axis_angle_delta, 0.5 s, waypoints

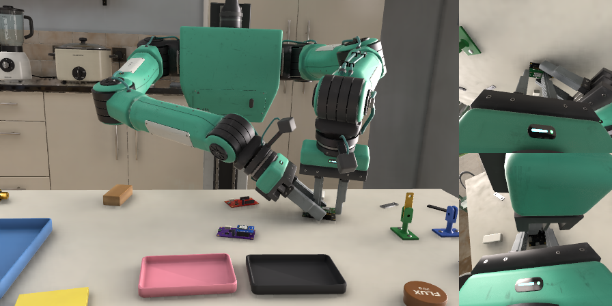R 752 156 15, 22 79 -57, 96 -26 0, 34. L 754 173 23, -26 6 -96, -27 -96 1, 27. Camera 1444 -33 287, -97 3 -24, 2 100 3

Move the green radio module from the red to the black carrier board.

right position: 0.0 0.0 -0.4; rotation: -0.93 0.37 -0.07 0.3; gripper: 0.0
left position: 0.0 0.0 -1.6; rotation: 0.18 0.01 0.98 0.2; gripper: 0.0
